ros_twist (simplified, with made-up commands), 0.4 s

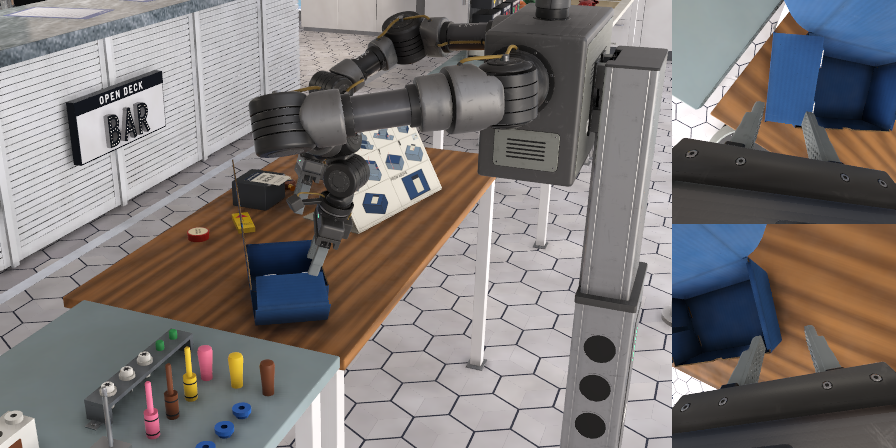R 619 -53 155, 19 28 -94, 53 -83 -14, 51. L 446 228 161, 35 0 -94, 44 -88 16, 48. Base. Camera -248 1702 924, 37 -85 -39, -92 -40 -1

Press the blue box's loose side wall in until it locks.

right_twist: {linear: {x: 0.045, y: 0.135, z: -0.130}, angular: {x: -0.22, y: -0.22, z: -0.04}}
right_gripper: {position: 0.034}
left_twist: {linear: {x: 0.023, y: 0.064, z: -0.032}, angular: {x: -0.49, y: -0.29, z: -0.16}}
left_gripper: {position: 0.062}
cmd_vel: {linear: {x: 0.000, y: 0.000}, angular: {z: 0.000}}
